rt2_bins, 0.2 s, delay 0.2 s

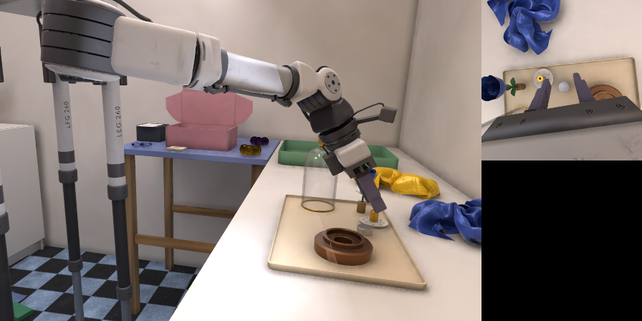R 824 201 72, 45 26 -85, 50 -87 0, 44. Camera 954 -413 263, -56 80 -21, 82 58 3

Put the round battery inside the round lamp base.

0 125 127 114 128 128 128 152
